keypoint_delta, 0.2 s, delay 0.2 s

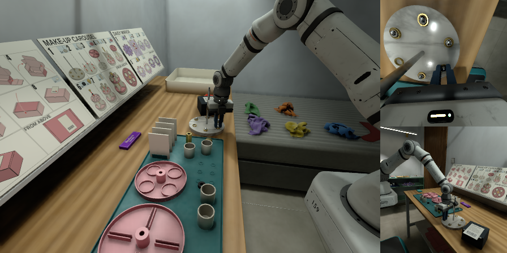R 145 446 804, 0 100 0, 99 0 10, 12. Camera 483, 1 50 87, 100 -2 0

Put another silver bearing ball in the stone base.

R500500500489500499511500501
